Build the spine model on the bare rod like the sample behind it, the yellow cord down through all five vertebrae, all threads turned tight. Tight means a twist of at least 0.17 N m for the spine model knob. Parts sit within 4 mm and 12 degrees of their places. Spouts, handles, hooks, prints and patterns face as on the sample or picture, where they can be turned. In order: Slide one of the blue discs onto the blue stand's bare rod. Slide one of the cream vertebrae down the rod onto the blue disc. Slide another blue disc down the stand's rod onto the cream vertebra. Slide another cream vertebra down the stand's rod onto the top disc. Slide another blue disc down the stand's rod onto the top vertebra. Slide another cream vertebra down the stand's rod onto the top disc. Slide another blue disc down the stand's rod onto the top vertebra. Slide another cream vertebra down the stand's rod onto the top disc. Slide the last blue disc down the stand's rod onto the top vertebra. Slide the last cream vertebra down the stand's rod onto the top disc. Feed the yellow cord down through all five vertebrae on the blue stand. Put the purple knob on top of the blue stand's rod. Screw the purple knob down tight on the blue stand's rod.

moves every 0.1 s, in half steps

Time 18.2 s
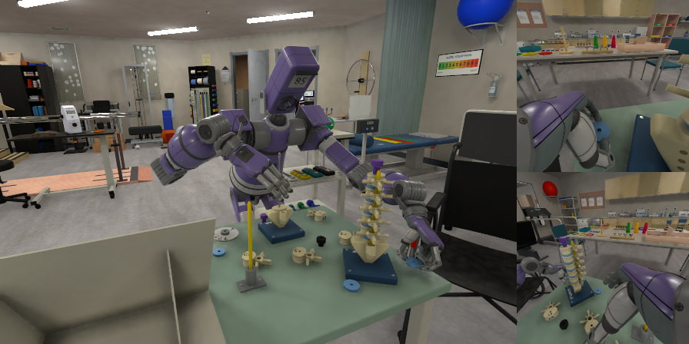C516 R510560427550582528549500413096t515488623i521606624m504606625r487607622e424560476 L600612410453585475453500589019t517477606i517430608m506456565r490458557e604585517

L497418539500524500500t499499499i500503499m500499500r500499500
L492420559500530500500m500500502r500500502
L483426572500532500500i501504499e547490536
L477430578501534502500t500498500
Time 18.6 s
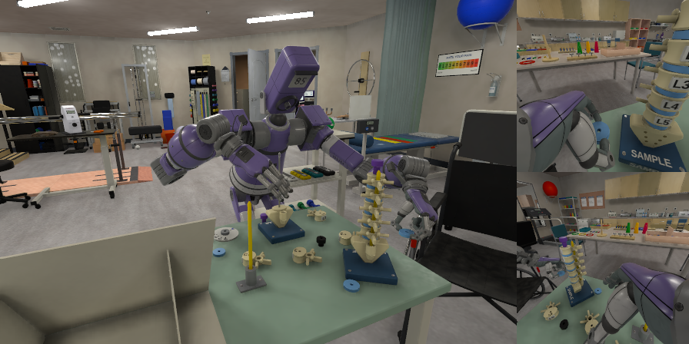C516 R511560427550582528549500413096t515488623i521606624m504606625r487607622e424560476 L598596423450585485472501596019t516477606i517430608m506456566r490458559e612582523

L467432578501534502500i501505498
L460432576501534502500t500497499m500499499r500500499
L453436571501532502500i500506498m500499498r500499498
L446436569501534502500m500499498
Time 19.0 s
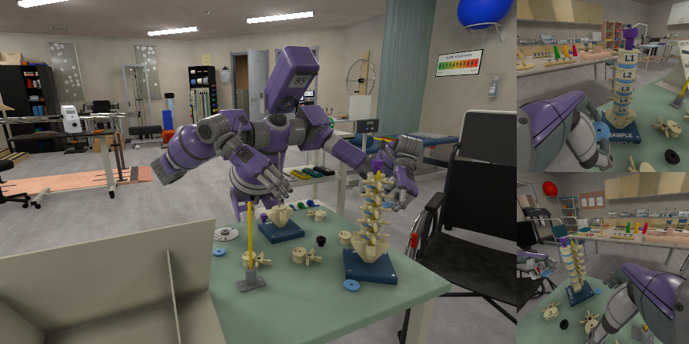C516 R510560427550582528549500413096t515488623i521606624m504606625r487607622e424560476 L590583438447585497495500600020t517477606i517430607m506455565r490457557e618580528

L439438565501534502500m500500498r500499498
L434436561500534500500
L429440555500532500500
L424442549501532502500
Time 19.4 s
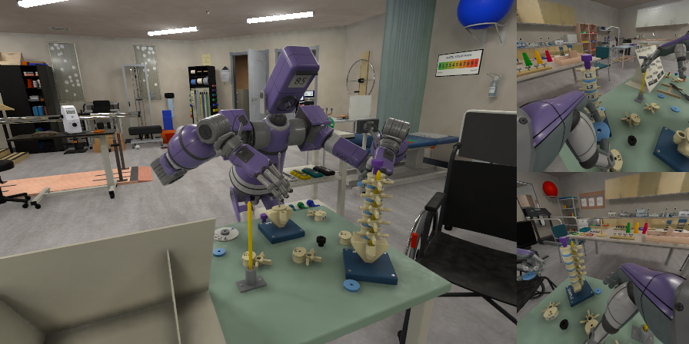C516 R510560427550582528549500413096t515488623i521606624m504606625r487607622e424560476 L576570451449585509518501598020t517477606i517430608m506455563r490457556e619577527

L418444546501532502500
L413444543501534502500
L411448537501532502500
L410450530501532502500
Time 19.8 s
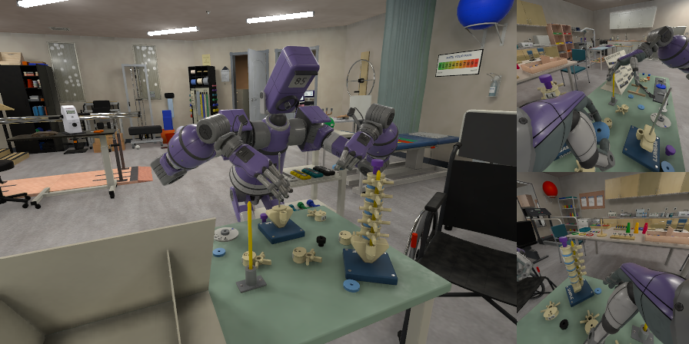C516 R510560427550582528549500413096t515488623i521606624m504606625r487607622e424560476 L558559460452585521540500592020t517477606i517430608m506455563r490457556e615573520

L407452527500532500500
L402454523500532500500i501505499
L401458519501532502500t500498499i500504499m500500501r500500501e452464449
L396460517500532503500r500501501e460450456
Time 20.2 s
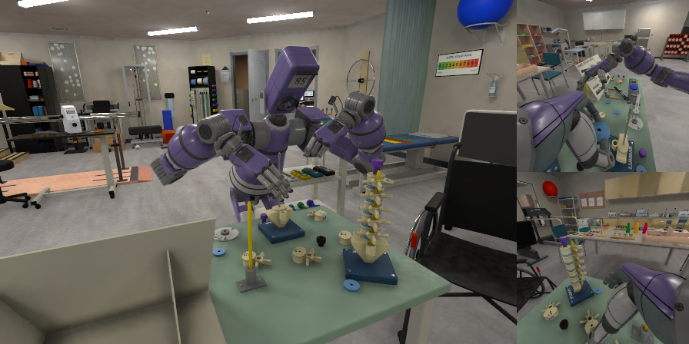C516 R510560427550582528549500413096t515488623i521606624m504606625r487607622e424560476 L538549465458585532560500580020t517477606i517430608m506455564r490457556e606566509

L400468515498530501500t500499499i500503499m500500502r500501502e474438467
L400474515500530500500i500504499m500501502r500501502e470432468
L415486512501526502500t500498500e467454473
L438498508500518503500t500498499i501505498
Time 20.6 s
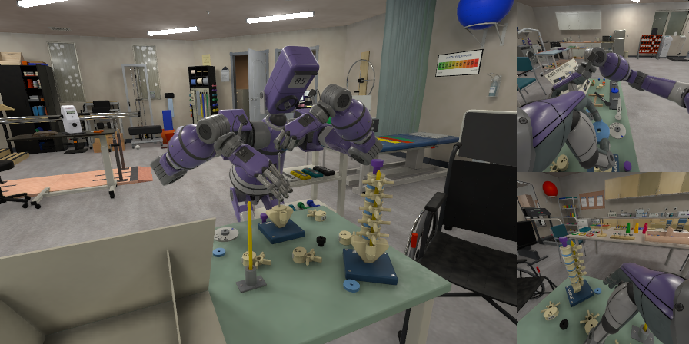C516 R510560427550582528549500413096t515488623i521606624m504606625r487607622e424560476 L519545469465585540575500566019t517478606i517430608m506456566r490458558e599553502

L464504507498510501500t500497499i501506498m500499499r500500499
L483502504t500498499i501504499
Lt500499500i500503500m500500501r500500501
L500502500501500502500i500503499
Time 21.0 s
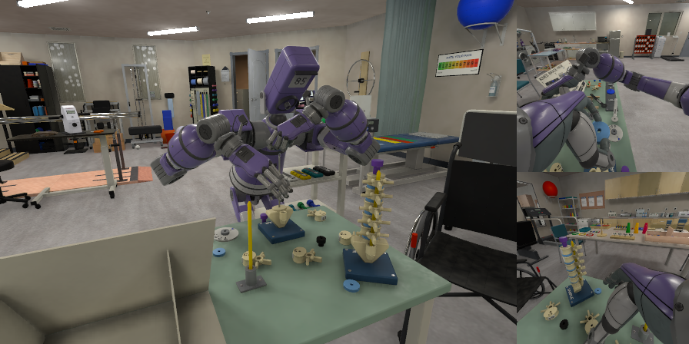C516 R510560427550582528549500413096t515488623i521606624m504606625r487607622e424560476 L515546469466585540577500564020t517478607i517429608m506456566r490458558e596553500

Lm500501502
Lr500500501
hold
hold
L498508501
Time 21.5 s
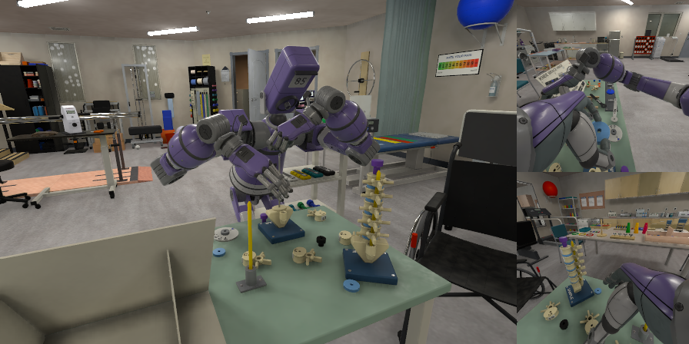C516 R510560427550582528549500413096t515488623i521606624m504606625r487607622e424560476 L515546470466585541577501564020t517478607i517430608m506456567r490458560e596554500

L498516501
L498520501
L500524500
L500538500
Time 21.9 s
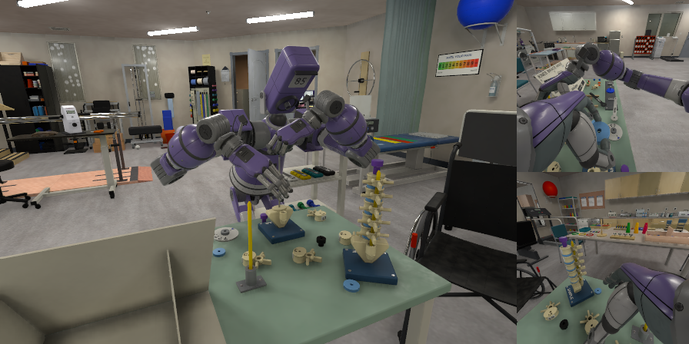C516 R510560427550582528549500413096t515488623i521606624m504606625r487607622e424560476 L515550470466585541577501564020t517478607i517430608m506456567r490458560e596557501

L500556500
L500576500
L500592500
L502596499
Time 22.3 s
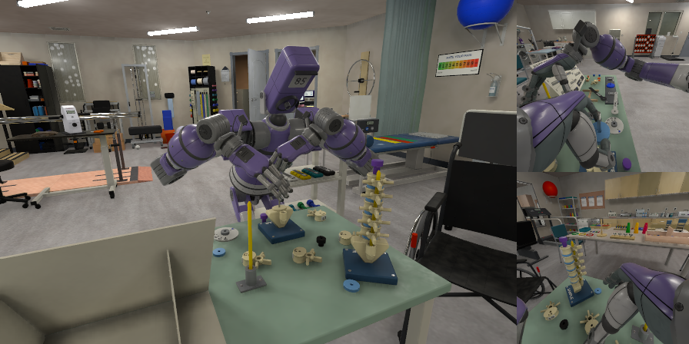C516 R510560427550582528549500413096t515488623i521606624m504606625r487607622e424561476 L515564470466585541577501564020t517478607i517430608m506456567r490458560e598567504

L502600499
L500600500
L500596500
L502582499
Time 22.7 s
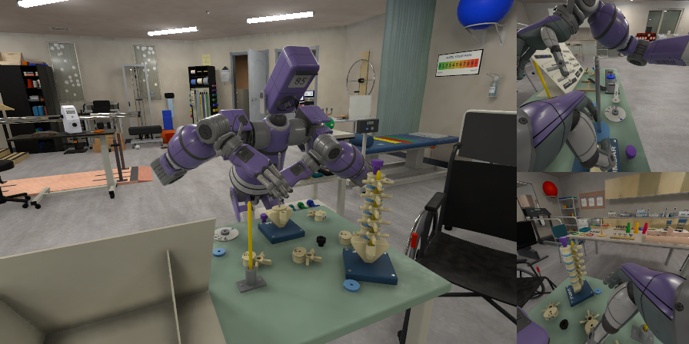C516 R510560427550582528549500413096t515488623i521606624m504606625r487607622e424560476 L515585470466584541577501564020t517478607i517430608m506456567r490458560e599579510

L502564499
L500542500499500498500
L500528500
L500514500
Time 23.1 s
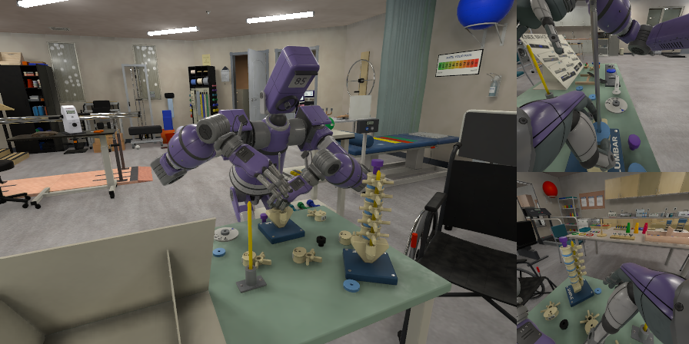C516 R510560427550582528549500413096t515488623i521606624m504606625r487607622e424560476 L515595470466585541577500564020t517478607i517430608m506456567r490458560e599584513

hold
hold
hold
Lt499499500i500502500
Lt500500499i500501500
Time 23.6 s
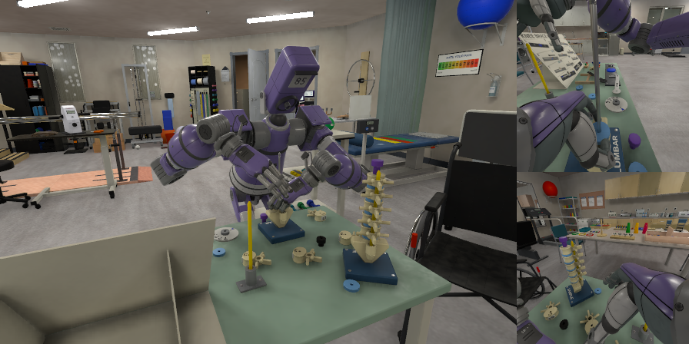C516 R510560427550582528549500413096t515488623i521606624m504606625r487607622e424560476 L515596470466585541577500564020t517478607i517429608m506456567r490458560e599584514

Lt500501500i500499500
Lt500502500i500498500
Lt500503500i500498499
Lt499503500i499497500
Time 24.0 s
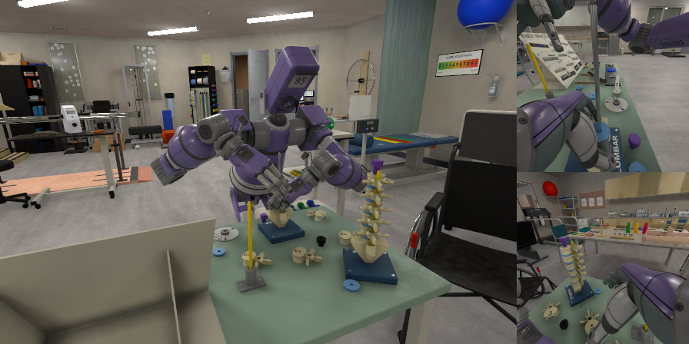C516 R510560427550582528549500413096t515488623i521606624m504606625r487607622e424561476 L515596470466585541577500564024t517481607i517427608m506456567r490458560e599584514

Lm500500502r500500501
Li500498500m500500504r500501504
L502492499m500500505r500501504
L502476496t500499500r500501504e505482490
